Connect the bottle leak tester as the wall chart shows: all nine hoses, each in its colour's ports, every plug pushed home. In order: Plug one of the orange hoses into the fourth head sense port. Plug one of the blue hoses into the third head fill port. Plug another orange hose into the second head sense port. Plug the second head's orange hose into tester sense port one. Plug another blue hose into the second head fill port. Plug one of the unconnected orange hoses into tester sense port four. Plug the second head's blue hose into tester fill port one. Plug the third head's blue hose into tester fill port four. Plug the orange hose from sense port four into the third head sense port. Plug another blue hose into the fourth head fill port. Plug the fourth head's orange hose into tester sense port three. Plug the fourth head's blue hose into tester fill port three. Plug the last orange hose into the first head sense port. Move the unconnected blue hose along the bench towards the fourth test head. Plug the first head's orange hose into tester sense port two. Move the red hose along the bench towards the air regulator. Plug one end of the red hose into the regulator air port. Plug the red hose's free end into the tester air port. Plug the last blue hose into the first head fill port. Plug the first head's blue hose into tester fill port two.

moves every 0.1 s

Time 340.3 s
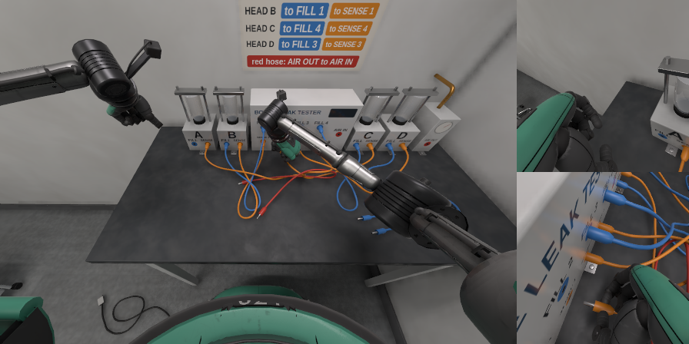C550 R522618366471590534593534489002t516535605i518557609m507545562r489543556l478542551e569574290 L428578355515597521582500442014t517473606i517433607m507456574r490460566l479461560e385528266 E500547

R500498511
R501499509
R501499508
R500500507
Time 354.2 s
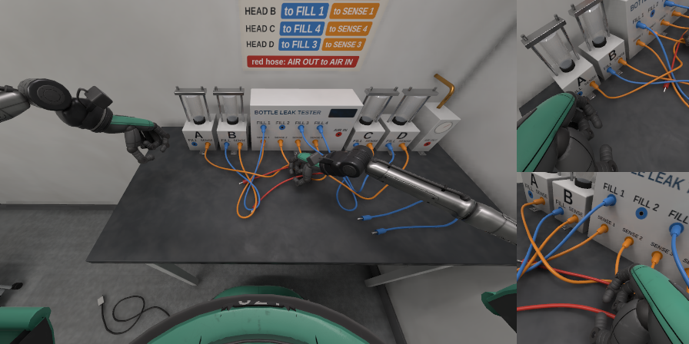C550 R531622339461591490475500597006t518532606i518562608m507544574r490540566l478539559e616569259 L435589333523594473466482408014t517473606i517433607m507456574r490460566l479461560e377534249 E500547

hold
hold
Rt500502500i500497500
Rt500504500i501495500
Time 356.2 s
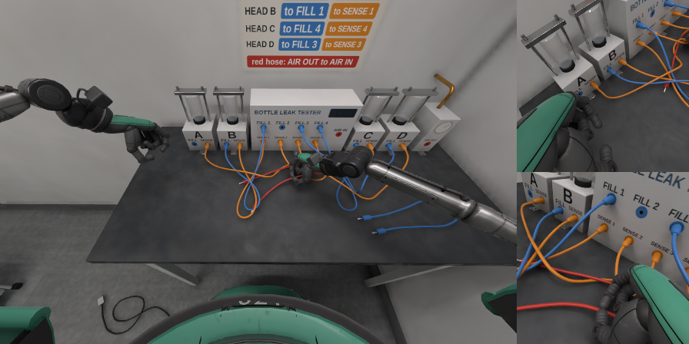C550 R531623339461591490475500597000t518537607i519551608m507544567r490540560l479540554e616569259 L435589333523594473466482408014t517473606i517433607m507456574r490460566l479461560e377534249 E500547

Rm500500497r500501497l500501498
Rr500500498
R500499500500500499500t501510494i502493494m499500500r500500499
R500499500500500498500t500502497i500502497m500499503r500499503l500500502
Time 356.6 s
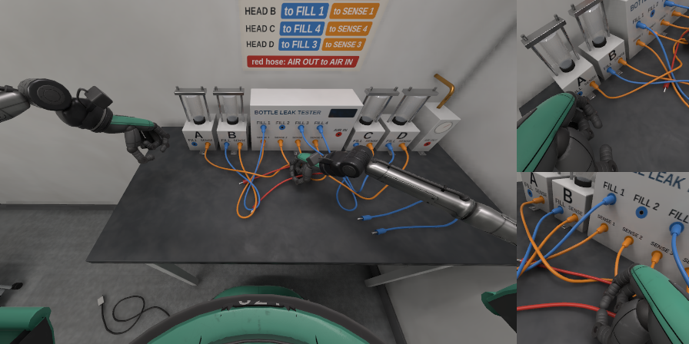C550 R531623339462592490475500597000t518537607i519552608m506544566r490540558l478541553e616569259 L435589333523594473466482408014t517473606i517433607m507456574r490460566l479461560e377534249 E500547

R499499499501500494500t500496499i499509499m500500507r500500507l501498506
R499500499503500490500t500494500i499510500m500501505r500500506l500499503
R499499500504500487500t500493501i499508501m500501504l500500502
R500499500504500485500t500497501i500503501r500500502l500500502
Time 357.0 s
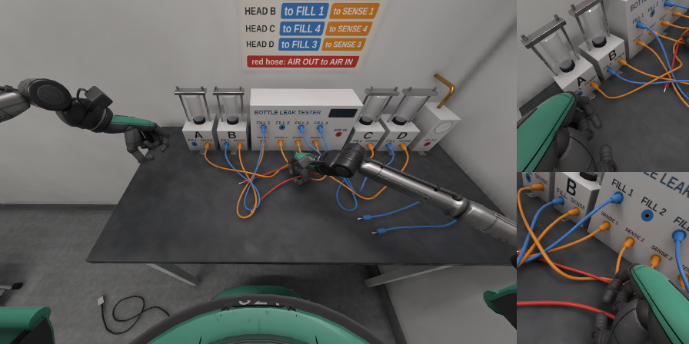C550 R531623339476597494475500597007t518531606i518563608m507544572r490540565l478540557e614570261 L435589333523594473466482408014t517473606i517433607m507456574r490460566l479461560e377534249 E500547

R500499500504500484500m500500502l500500502
R499498500504500484500m500500502
R500498500503500489500l500499501
hold
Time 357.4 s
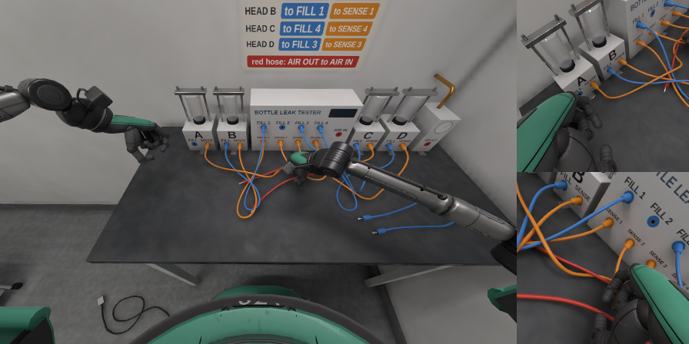C550 R532622339495600499475500597007t518531607i518563608m507544574r490540566l478539559e611571265 L435589333523594473466482408014t517473606i517433607m507456574r490460566l479461560e377534249 E500547

R500500499500500499500
Rl501500500
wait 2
R500500498
R501501495
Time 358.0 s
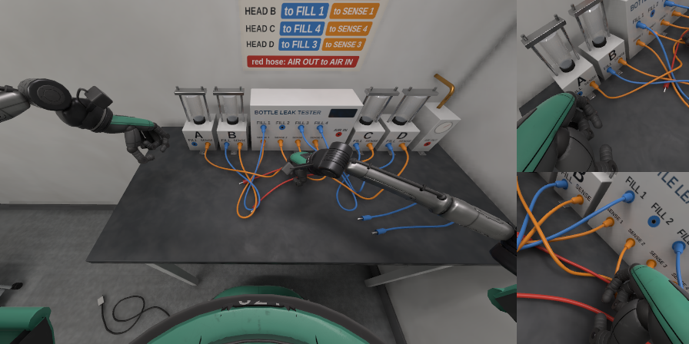C550 R532622339495600499475500597007t518531607i518563608m507544574r490540566l479539559e611571265 L435589333523594473466482408014t517473606i517433607m507456574r490460566l479461560e377534249 E500547

R501502496
R501503498
hold
hold
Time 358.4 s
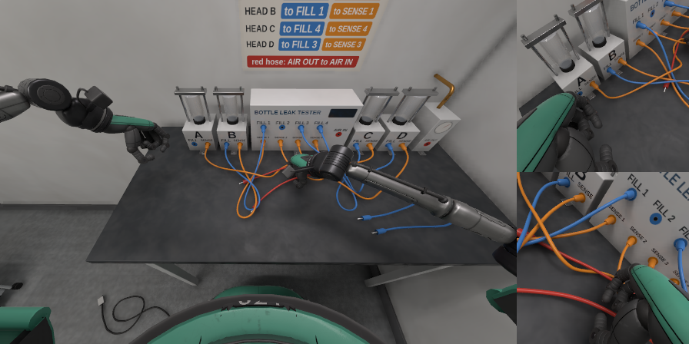C550 R532623338495600499475500597007t518531607i518562608m507544574r490540566l479539559e611571264 L435589333523594473466482408014t517473606i517433607m507456574r490460566l479461560e377534249 E500547

Rt500503500i500497500
Rt500505500i500495500
Ri500495500
R500500500i501494500
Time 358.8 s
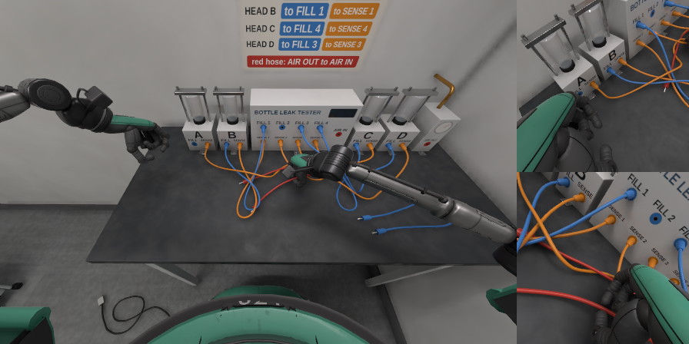C550 R532623338495600499475500597001t518535607i518558608m507544574r490540566l479539559e611571264 L435589333523594473466482408014t517473606i517433607m507456574r490460566l479461560e377534249 E500547

Ri501494500
Rt500502499i501494499
Rt500503499i501494498
Rt500504499i501494498
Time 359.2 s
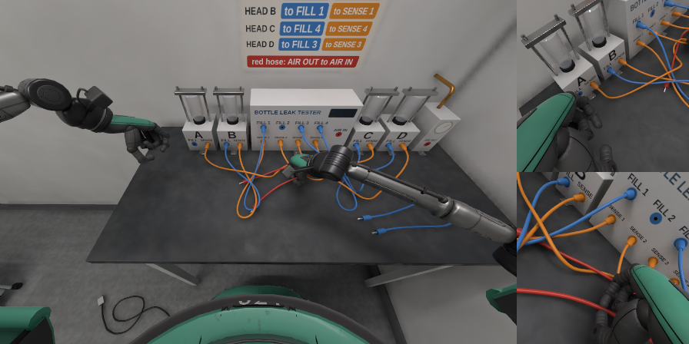C550 R532623338495600499475500597000t518536607i519553609m507544574r490540566l479539559e611571264 L435589333523594473466482408014t517473606i517433607m507456574r490460566l479461560e377534249 E500547

Rt500502499i500497498
Rt500507496i501492495m500500498r500501498l500500498
Rt501511493i502489492m500500497r500500497
Rt501512493i503488492m500500497r500500497l501500497
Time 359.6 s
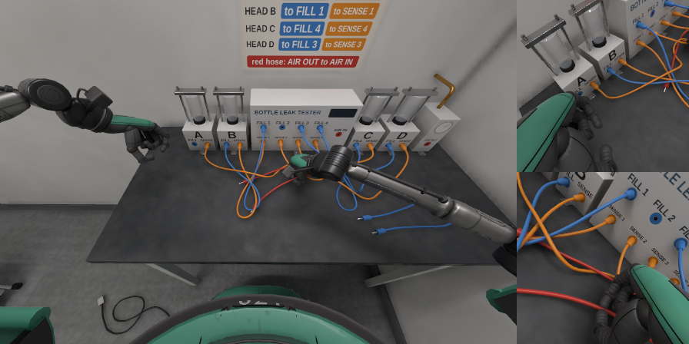C550 R532623338495600499475500597000t518536607i519552608m507544572r490540564l479539558e611571264 L435589333523594473466482408014t517473606i517433607m507456574r490460566l479461560e377534249 E500547

Rm500500497r500500497
Rm500500497r500500497l501501497
Rm500500497r500500497
Rm500500497r500500497l500500498
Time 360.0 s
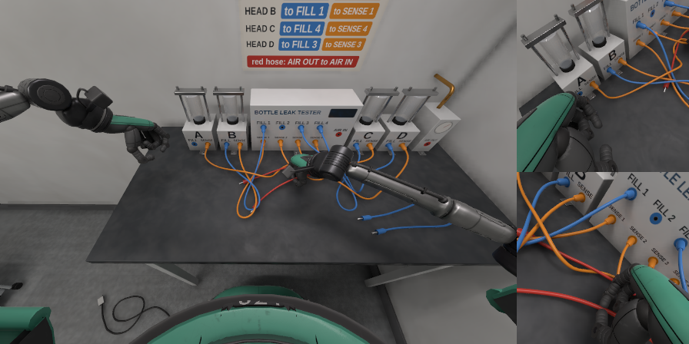C550 R532623338495600499475500597000t518536606i519552608m507544569r491540561l479540555e611571264 L435589333523594473466482408014t517473606i517433607m507456574r490460566l479461560e377534249 E500547

Rm500500497r500500497l500500498
Rm500500497l500500498
R500496498499500500500m500500497r499501498l500501498
R500492496m500500497
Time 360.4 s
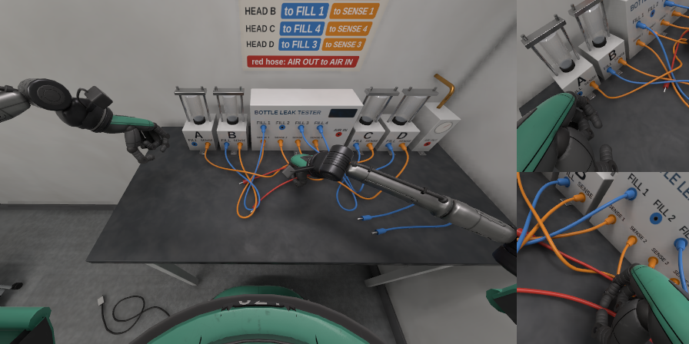C550 R532623337495600498475501597000t518537606i519552608m507544565r490540557l479540552e611571264 L435589333523594473466482408014t517473606i517433607m507456574r490460566l479461560e377534249 E500547

R500487494498499500500m500501498l500501499
R499484493497499500500r500502499l500501499e504491504
R499481491495498501500
R499479489494498501500
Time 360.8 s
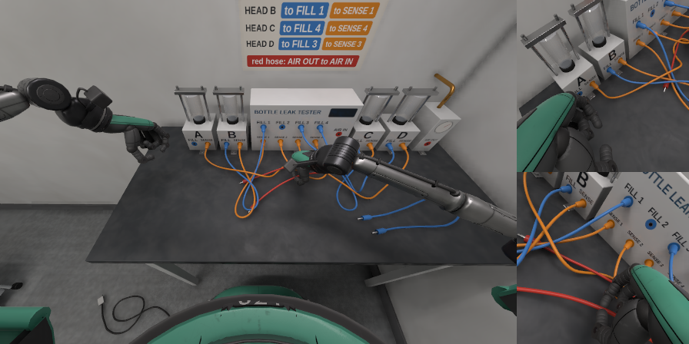C550 R532616334494600494473505596000t518536606i519552608m507545563r490542556l478541551e613568265 L435589333523594473466482408014t517473606i517433607m507456574r490460566l479461560e377534249 E500547

R501477488494498501500
R501477488493498501500
R502479489493498502500
R502481489494498502500
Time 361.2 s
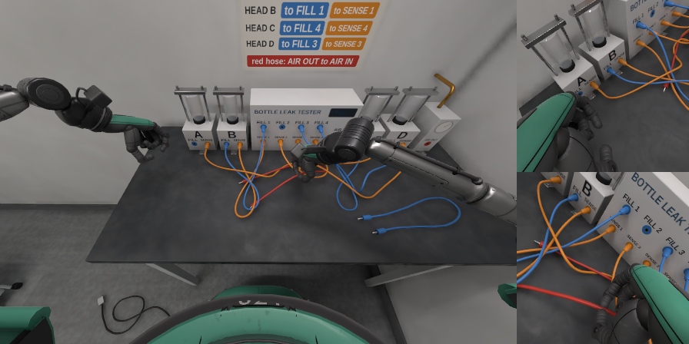C550 R533607329493598484470513595000t518536606i519552608m507545563r490543556l478541551e615564265 L435589333523594473466482408014t517473606i517433607m507456574r490460566l479461560e377534249 E500547

R502484490494498502500
R502487492494498502500
R502489494495499501500
R501491495497499501500
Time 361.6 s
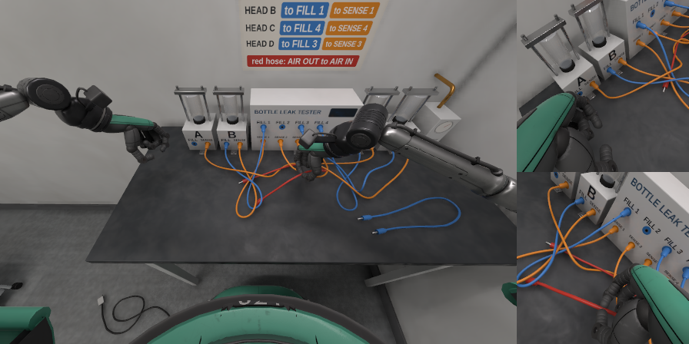C550 R534601325491597476468519593000t518536606i519552608m507545563r490543556l478541551e616561265 L435589333523594473466482408014t517473606i517433607m507456574r490460566l479461560e377534249 E500547

hold
R500498499499500500500
R500500499
hold
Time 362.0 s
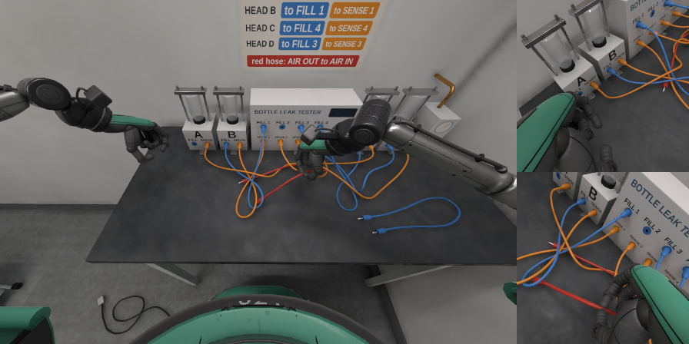C550 R534600324491596475467521592000t518536606i519552608m507545563r490543556l478541551e617561265 L435589333523594473466482408014t517473606i517433607m507456574r490460566l479461560e377534249 E500547

hold
hold
Re498505499
Re494517496
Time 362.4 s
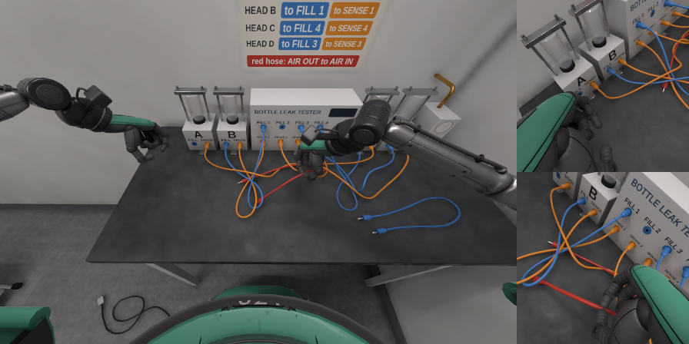C550 R534600324491596475467521592000t518536606i519552608m507545563r490543556l478541551e616561265 L435589333523594473466482408014t517473606i517433607m507456574r490460566l479461560e377534249 E500547

Re489527494
R500500500e485532494
Re481534493
Re477535493
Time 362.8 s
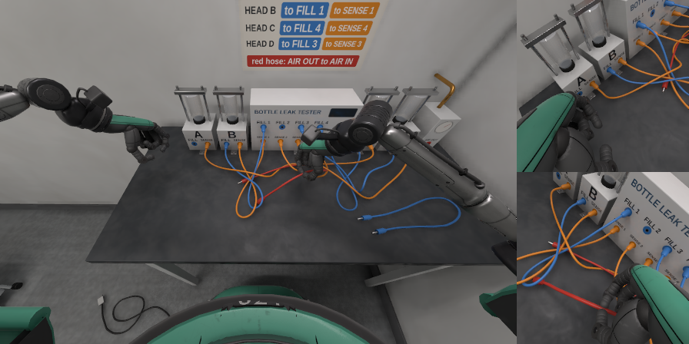C550 R534600324490596475467521592000t518536606i519552608m507545563r490543556l478541551e610574262 L435589333523594473466482408014t517473606i517433607m507456574r490460566l479461560e377534249 E500547

Re474534493
Re470533493
Re467531492
Re466528493
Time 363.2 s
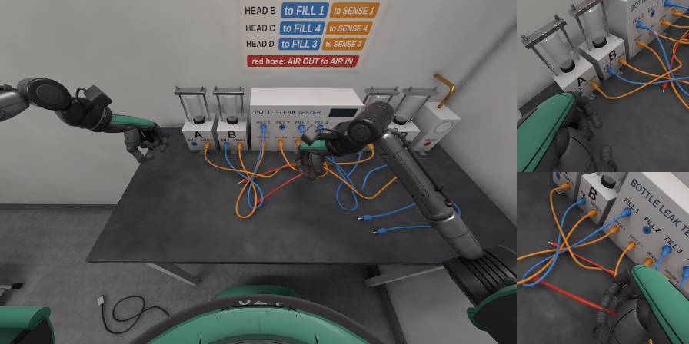C550 R534600324490596475467521592000t518536606i519552608m507545563r490543556l478541551e598589259 L435589333523594474466482408014t517473606i517433607m507456574r490460566l479461560e377534249 E500547

Re477518496
hold
hold
hold
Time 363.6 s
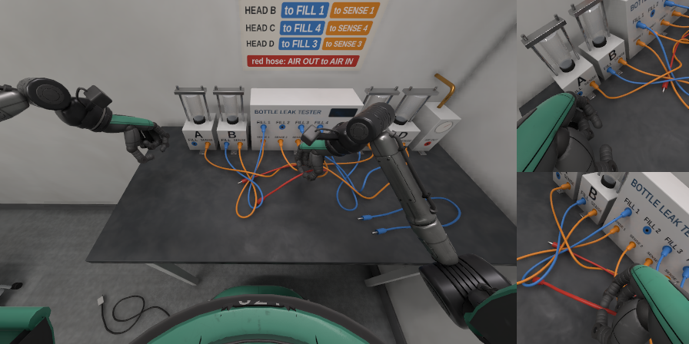C550 R534600324490596475467521592000t518536606i519552608m507545563r490543556l478541551e592593258 L435589333523594473466482408014t517473606i517433607m507456574r490460566l479461560e377534249 E500547

B500495498
B501484492
B502471484
B503460477
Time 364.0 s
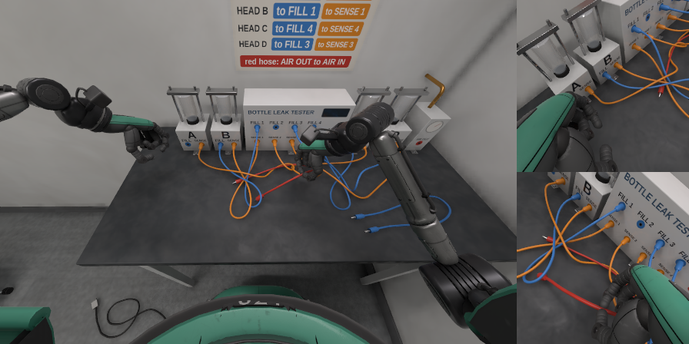C550 R534600324491596475467521592000t518536606i519552608m507545563r490543556l478541551e594593258 L436589333524593474466483408014t517473606i517433607m507456574r490460566l479461560e379534249 E500547

B503451472
B503445469
B503445469
B502449471
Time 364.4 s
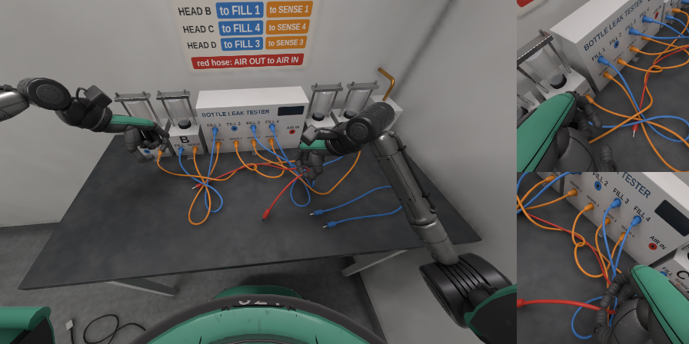C550 R533600324490596475467521592000t518536606i519552608m507545563r490543556l478541551e591593258 L435589333523594473466482408014t517473606i517433607m507456574r490460566l479461560e376534248 E500547

B502456475
B502466481
B502480488
hold
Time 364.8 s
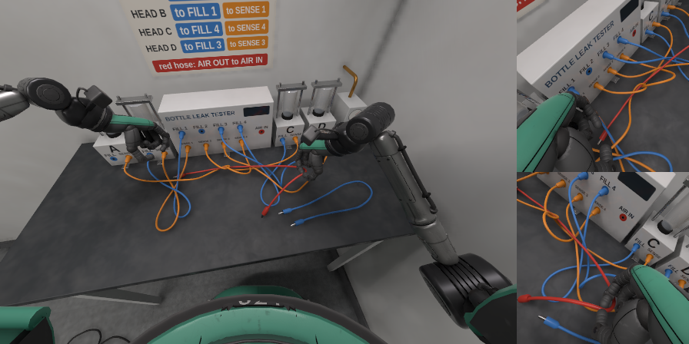C550 R533600324490596475467521592000t518536606i519552608m507545563r490543556l478541551e591593258 L435589333523594473466482408014t517473606i517433607m507456574r490460566l479461560e376534249 E500547

hold
hold
hold
hold
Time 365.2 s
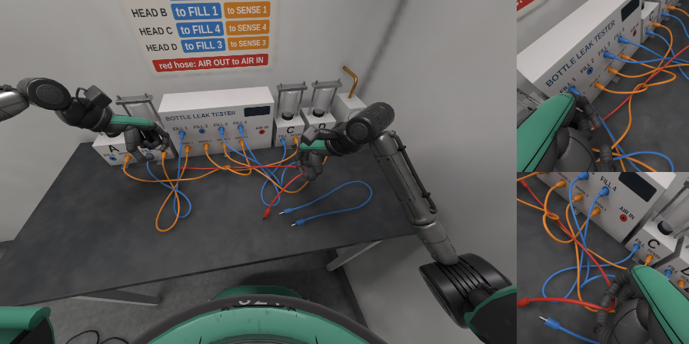C550 R534600324491596475467521592000t518536606i519552608m507545563r490543556l478541551e593593258 L435589333524593474466483408014t517473606i517433607m507456574r490460566l479461560e378534249 E500547

hold
hold
hold
hold
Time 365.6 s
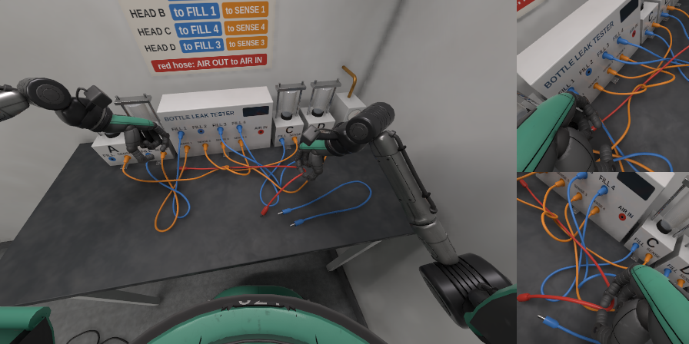C550 R534600324490596475467521592000t518536606i519552608m507545563r490543556l478541551e592593258 L435589333523594473466482408014t517473606i517433607m507456574r490460566l479461560e377534249 E500547

hold
hold
hold
hold
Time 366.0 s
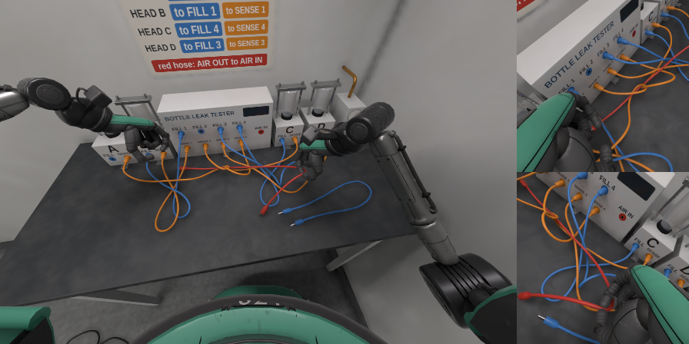C550 R534600324490596475467521592000t518536606i519552608m507545563r490543556l478541551e592593258 L435589333523594473466482408014t517473606i517433607m507456574r490460566l479461560e377534249 E500547

hold
R504499499
R510499499
R515499498499500499500
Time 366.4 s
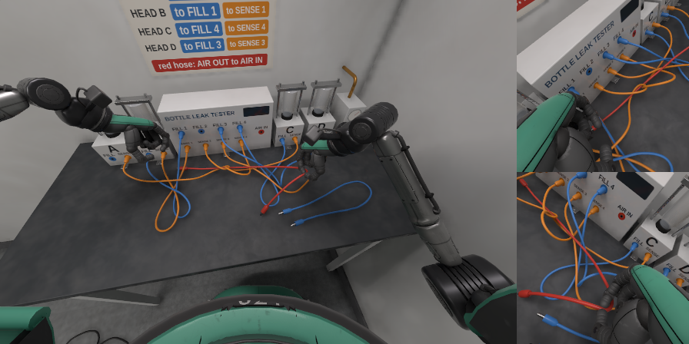C550 R536600324490596475467521592000t518536606i519552608m507545563r490543556l478541551e593593257 L435589333523594473466482408014t517473606i517433607m507456574r490460566l479461560e377534249 E500547

R518499497
R521499496498500499500
R525499496498500498500
R528499495498500498500
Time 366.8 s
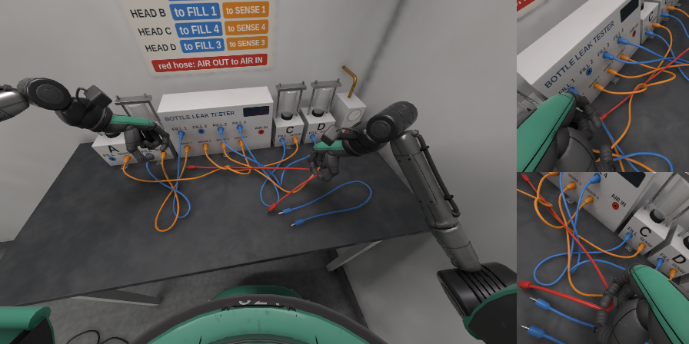C550 R544600322492596473468524592000t518536606i519552608m507545563r490543556l478541551e598591254 L435589333523594473466482408014t517473606i517433607m507456574r490460566l479461560e377534249 E500547

R529498494498500498500
R530499493498499498500
R530499493498499498500e524484486
R530499493498500498500e525483485
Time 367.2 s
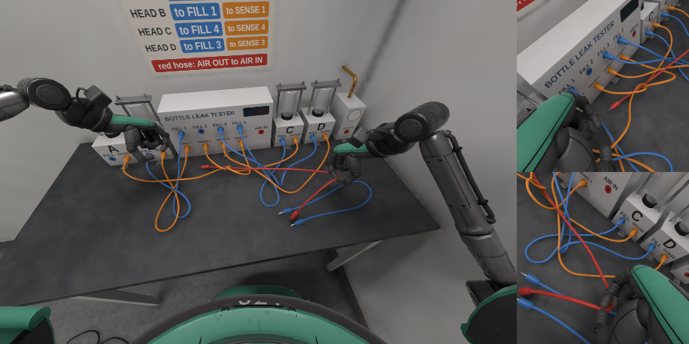C550 R557599319495595470467527591000t518536606i519552608m507545563r490543556l478541551e606587248 L435589333524593473466482408014t517473606i517433607m507456574r490460566l479461560e377534249 E500547

R530498492499500497500
R529499491499500497500
R529498491498501497500
R528498491498501497500
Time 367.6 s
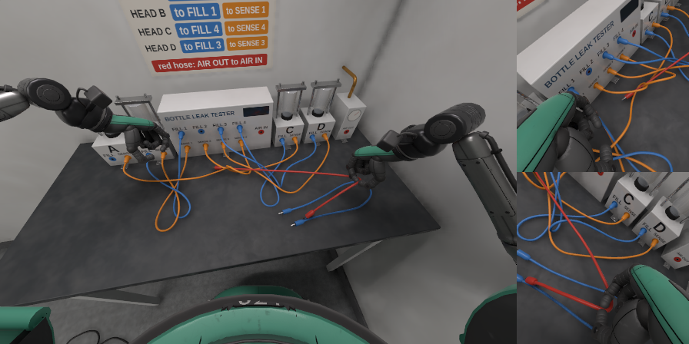C550 R570599316499595468469530590000t518536606i519552608m507545563r490543556l478541551e612583242 L435589333523594473466482408014t517473606i517433607m507456574r490460566l479461560e377534249 E500547

R526499491498501497500
R524499491
R522499492499501498500
R518499493499501498500e509491489
